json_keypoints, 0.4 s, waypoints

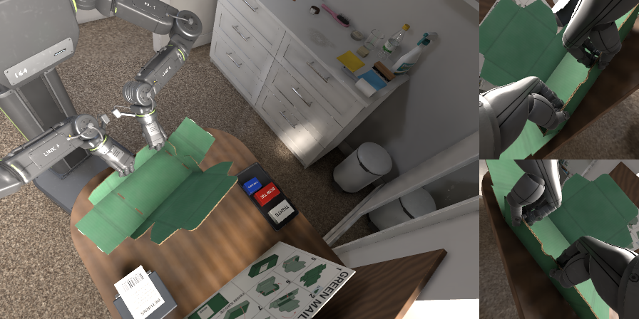R 422 -37 49, 2 1 -100, 97 22 2, 0, tips 15 31 103, 17 42 105, 3 39 103, -11 38 102, -23 40 92. L 429 69 53, -9 3 -100, -93 34 10, 0, tips 14 -28 103, 17 -39 104, 4 -36 102, -10 -38 103, -24 -40 92. Base. Camera 797 -266 888, -11 51 -86, 82 54 22
{"right": {"points": [419.2, -37.7, 169.0, 411.8, -38.9, 48.8, 431.2, -34.5, 49.3], "thumb": [14.8, 31.0, 102.8], "index": [16.9, 41.8, 104.7], "middle": [3.4, 39.1, 103.0], "ring": [-10.9, 38.1, 102.3], "little": [-23.0, 39.6, 91.7]}, "left": {"points": [440.2, 65.1, 172.4, 419.7, 72.3, 54.0, 438.4, 65.5, 52.0], "thumb": [14.1, -28.0, 103.2], "index": [17.3, -39.1, 104.5], "middle": [3.7, -36.4, 101.6], "ring": [-10.4, -38.5, 102.6], "little": [-23.6, -39.7, 92.2]}, "base": [0.0, 0.0, 0.000]}

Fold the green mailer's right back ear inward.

{"right": {"points": [419.1, -37.9, 170.6, 410.4, -39.6, 50.5, 429.9, -35.1, 50.7], "thumb": [14.9, 29.9, 102.8], "index": [16.6, 41.9, 104.8], "middle": [3.7, 40.2, 103.1], "ring": [-11.0, 39.1, 102.3], "little": [-22.9, 40.6, 91.7]}, "left": {"points": [441.9, 63.7, 161.9, 420.6, 71.2, 43.7, 439.3, 64.3, 41.5], "thumb": [16.5, -56.7, 89.1], "index": [15.2, -20.3, 94.4], "middle": [3.6, -34.9, 101.0], "ring": [-10.4, -38.4, 102.6], "little": [-23.5, -39.7, 92.2]}, "base": [0.0, -0.3, 0.000]}
